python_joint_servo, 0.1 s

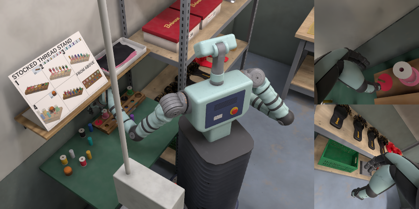R joints -38 30 -5 136 28 -62 34, 223 -299 9, 0 0 -100, 100 1 0, 55, tips 13 5 105, 18 73 105, 3 73 106. L joints 20 31 20 91 35 -102 68, 478 533 100, 0 -1 -100, -61 -79 1, 48, tips 13 -9 105, 18 -69 106, 4 -69 105. Torso joints 285. Base. Camera -938 770 1544, 64 -30 -71, -44 -90 -2
right.servo_j([-0.663, 0.519, -0.094, 2.379, 0.492, -1.074, 0.597])
right.gripper.move(0.055)
right.move_thumb(0.013, 0.005, 0.105)
right.move_index(0.018, 0.073, 0.105)
right.move_middle(0.003, 0.073, 0.106)
left.servo_j([0.341, 0.544, 0.345, 1.581, 0.618, -1.784, 1.191])
left.gripper.move(0.048)
left.move_thumb(0.013, -0.009, 0.105)
left.move_index(0.018, -0.069, 0.106)
left.move_middle(0.004, -0.069, 0.105)
torso.move(0.285)
base.move(0.000, 0.000, 0.000)

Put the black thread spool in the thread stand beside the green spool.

right.gripper.move(0.056)
right.move_index(0.018, 0.074, 0.105)
right.move_middle(0.003, 0.074, 0.106)
left.servo_j([0.337, 0.555, 0.392, 1.548, 0.573, -1.801, 1.250])
